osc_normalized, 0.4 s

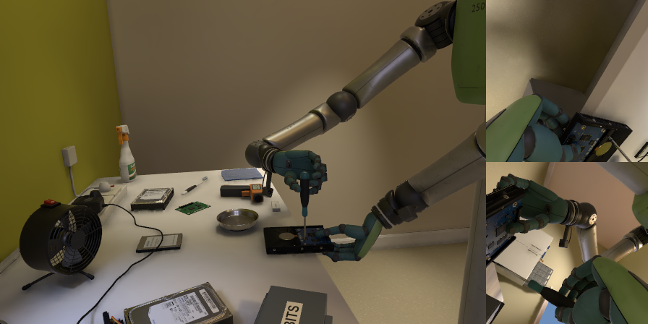R 577 -8 146, 34 93 -10, -94 35 2, 13, tips 14 31 126, 21 58 124, 4 59 124, -12 66 122, -27 70 109. L 527 -25 4, 84 -54 -6, -5 -18 98, 11, tips 16 -30 126, 22 -57 124, 4 -54 121, -12 -53 120, -28 -62 109. Camera 878 607 373, -25 -94 -24, -96 27 -4

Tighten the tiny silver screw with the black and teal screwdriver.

[-0.014, 0.015, -0.009, 0.000, 0.001, -0.521, 1.00, 0.000, 0.000, 0.000, 0.000, 0.000, 0.000, 0.000, 0.000, 0.000, 0.000, 0.000, 0.000, 0.000, 0.000, 0.000, 0.000, 0.000, 0.000, 0.000, 0.000, 0.000, 1.00, 0.000, 0.000, 0.000, 0.000, 0.000, 0.000, 0.000, 0.000, 0.000, 0.000, 0.000, 0.000, 0.000, 0.000, 0.000]
